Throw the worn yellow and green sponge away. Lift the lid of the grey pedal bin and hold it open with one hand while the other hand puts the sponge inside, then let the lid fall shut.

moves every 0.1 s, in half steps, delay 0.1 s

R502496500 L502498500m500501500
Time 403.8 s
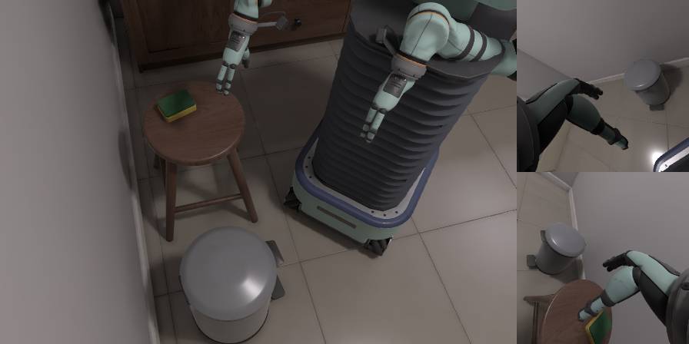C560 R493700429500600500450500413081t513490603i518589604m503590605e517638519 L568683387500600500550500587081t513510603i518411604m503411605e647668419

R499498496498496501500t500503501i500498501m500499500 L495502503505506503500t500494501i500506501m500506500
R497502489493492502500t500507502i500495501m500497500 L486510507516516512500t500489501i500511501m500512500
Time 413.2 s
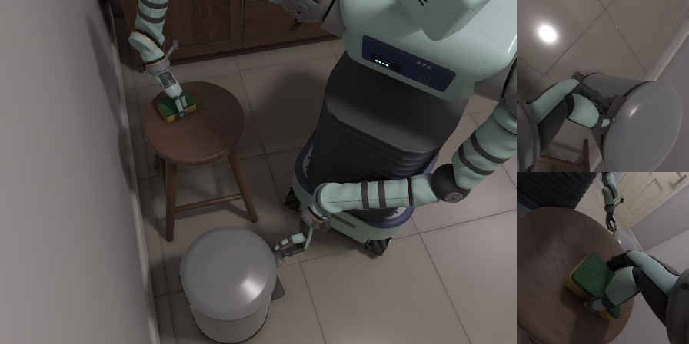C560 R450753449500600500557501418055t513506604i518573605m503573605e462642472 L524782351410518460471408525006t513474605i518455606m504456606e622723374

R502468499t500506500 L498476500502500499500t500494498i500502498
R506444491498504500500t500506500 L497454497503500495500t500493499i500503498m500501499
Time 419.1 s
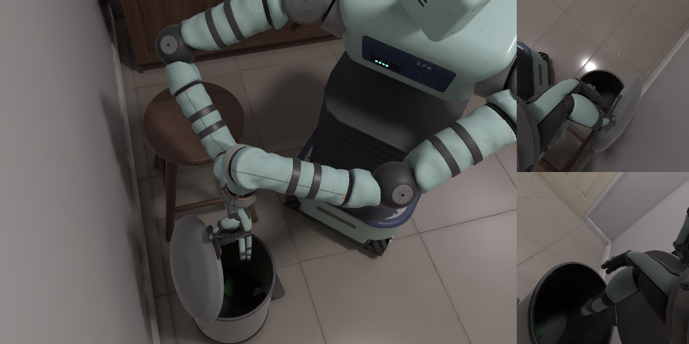C560 R501754350503598482516482403076t512495605i518584606m503583605e461676434 L487722335429563469432427507004t513473605i518454606m503458605e573683350

R490472601 L549520518493500511500e552550471
R490474601 L567538528492500515500e572580491
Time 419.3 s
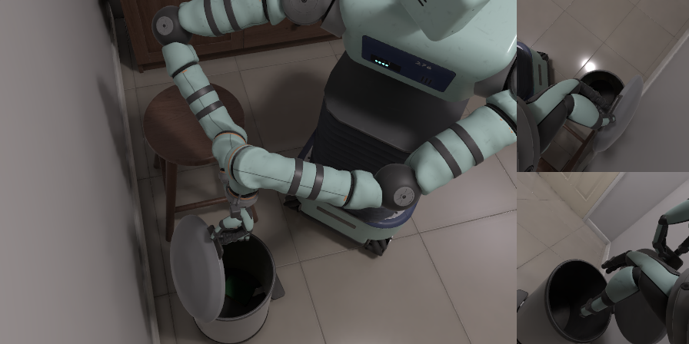C560 R499750361503598482516482403076t512495605i518584606m503583605e459672443 L489723336428562468433426508004t513473605i518454606m503458605e576686348

R490474602 L578552533492500517500t499495499i500503499e587598513
R490474602 L580564534491500519500t500498500i500501500e595594525
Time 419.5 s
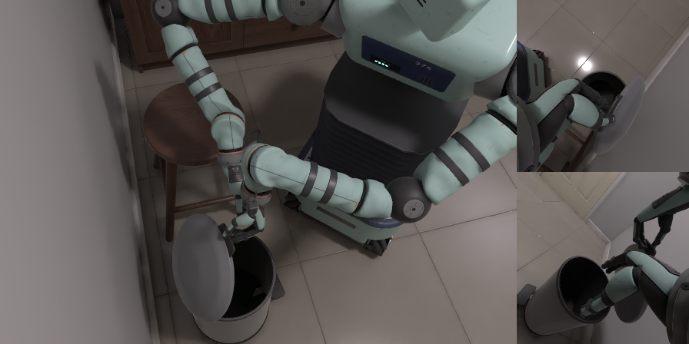C560 R498747371503598482516482403076t512495605i518584606m503583606e458667453 L496727339425557466437423510004t513473605i518455606m503458605e584694346

R489476598 L576566533491500519500t500501500i500499500m500499500e596578527
R491480582 L582538536494500515500t500502500i500498500m500498500e591556516
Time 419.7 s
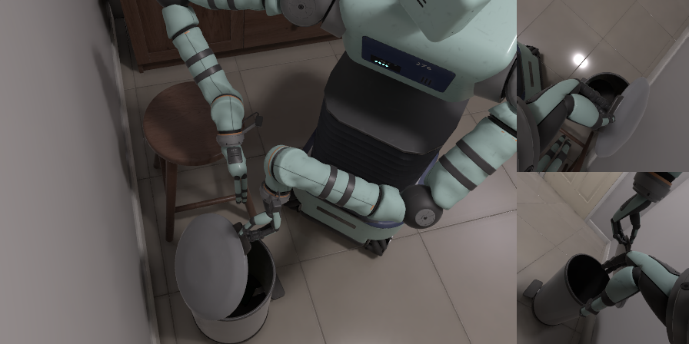C560 R497744383503598482516482403076t512495605i518584606m503583605e459660461 L504734342421550465443419512004t513473605i518454606m503459605e594704349

R495486563 L585508539498500510500t500502500i500498500m500497500e582538501
R498492534 L574492534497500505500t500503500i500497500m500496500e563522495
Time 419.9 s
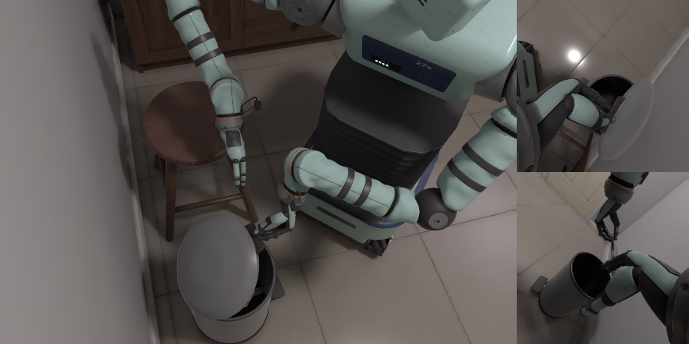C560 R496742392503598482516482403076t512495605i518584606m503583605e461654468 L513739346418545464448416514006t513474605i518453606m503458605e605711350

R499496512 L557488526497500503500t500507499i500490499m500488500e543512492
L532490514t500512499i500485499m500487500
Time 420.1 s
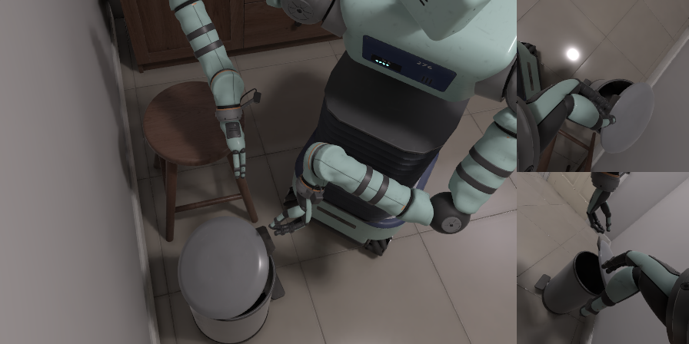C560 R496741396503598482516482403076t512495605i518584606m503583605e461651470 L523738350417542463450415516010t513476605i518451606m503455605e614714349

Lt500515500i500483499m500484500
Li500487500m500485501
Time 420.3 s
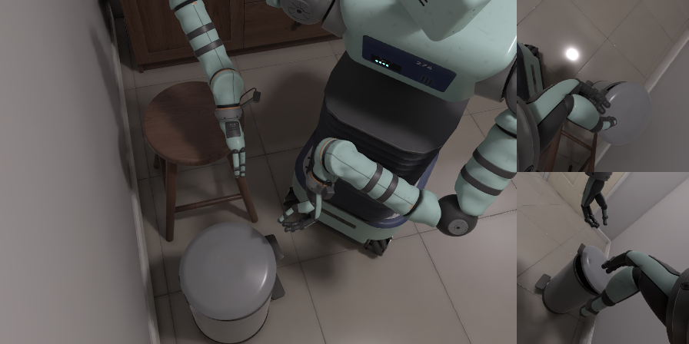C560 R496741396503598482516482403076t512495605i518584606m503583605e461651470 L525737352417541463451414516022t513480604i518445606m503447605e615714349

L502496500t500506500
Lt500501500m500494500
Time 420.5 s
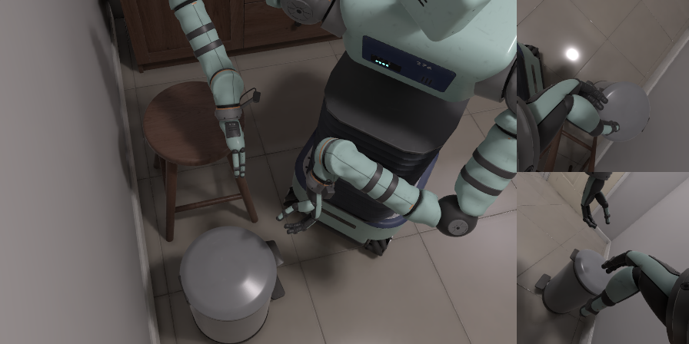C560 R496742396503598482516482403076t512495605i518584606m503583605e461651470 L525737351417541463451415516040t512489605i518435605m503438605e615714349

Lt500499500
hold
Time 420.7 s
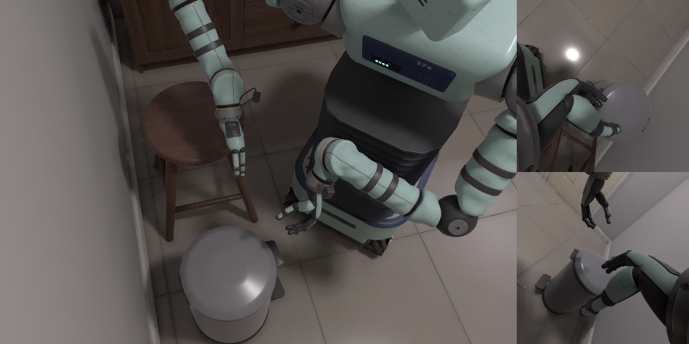C560 R496742396503598482516482403076t512495605i518584606m503583605e461651470 L525737352417541463450415516046t512491604i518432606m503433606e615714349

hold
hold
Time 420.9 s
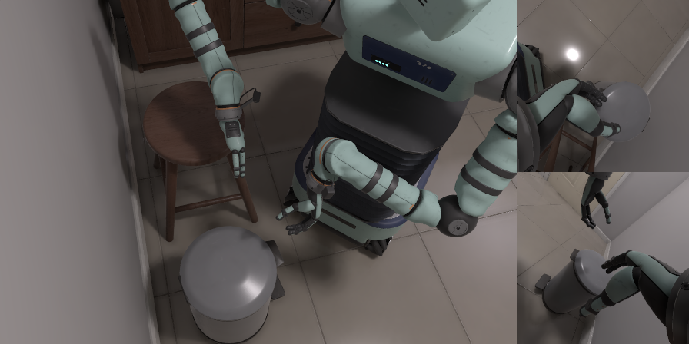C560 R496742396503598482516482403076t512495605i518584606m503583605e461651470 L525737351417541463450415516045t512490605i518432606m503432605e615714349

hold
hold
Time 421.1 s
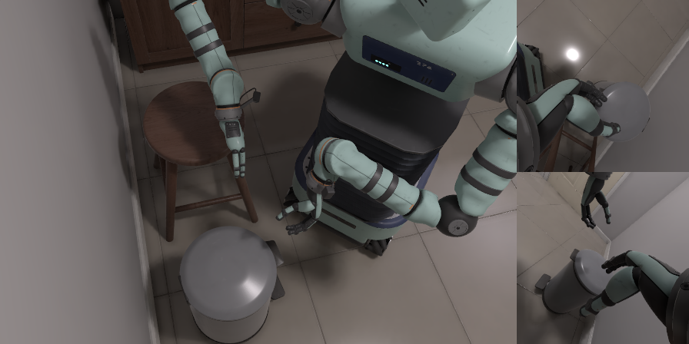C560 R496742396503598482516482403076t512495605i518584606m503583605e461651470 L525737351417541463450415516045t512490605i518432606m503432605e615714349

hold
hold
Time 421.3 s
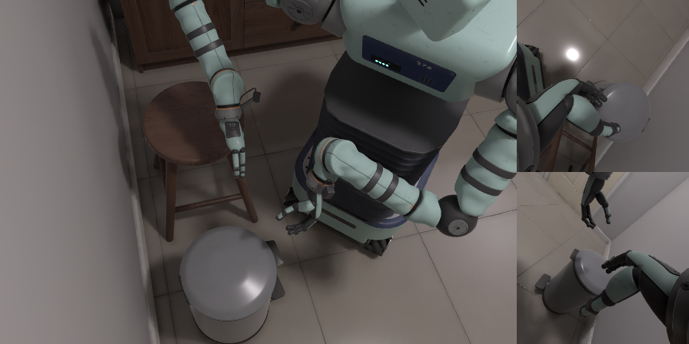C560 R496742396503598482516482403076t512495605i518584606m503583605e461651470 L525737351417541463450415516045t512490605i518432606m503432605e615714349

hold
hold
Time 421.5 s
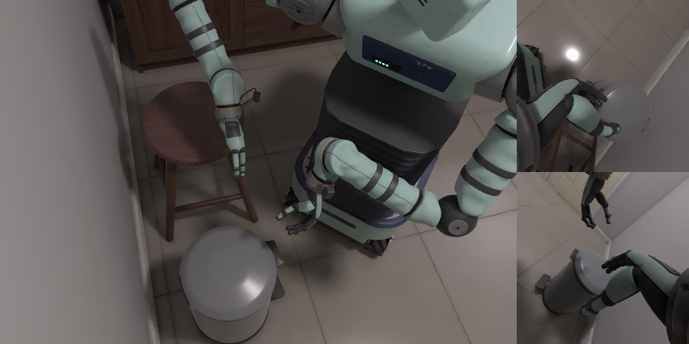C560 R496742396503598482516482403076t512495605i518584606m503583605e461651470 L525737351417541463450415516045t512490605i518432606m503432605e615714349

done
